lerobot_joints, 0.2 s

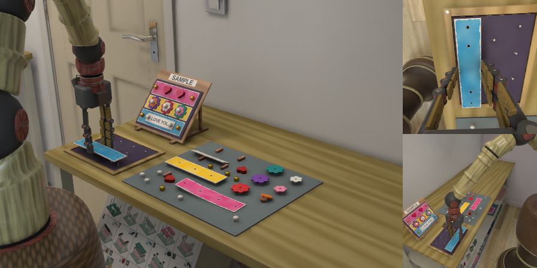R joints -66 34 27 79 0 39 129, 289 593 44, 0 1 -100, 89 45 0, 46. Torso joints 253. Base. Camera 83 -966 716, 29 87 -39, 95 -32 -3
{"j1.pos": -66.3, "j2.pos": 34.3, "j3.pos": 27.0, "j4.pos": 78.8, "j5.pos": 0.4, "j6.pos": 39.2, "j7.pos": 129.3, "grip.pos": 35, "t1.pos": 253.4, "forward.pos": 0.0, "left.pos": 0.0, "turn_left.pos": 0.0}

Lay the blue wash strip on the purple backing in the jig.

{"j1.pos": -66.2, "j2.pos": 34.9, "j3.pos": 27.3, "j4.pos": 78.7, "j5.pos": 0.4, "j6.pos": 38.5, "j7.pos": 129.2, "grip.pos": 34, "t1.pos": 253.4, "forward.pos": 0.0, "left.pos": -0.1, "turn_left.pos": 0.0}
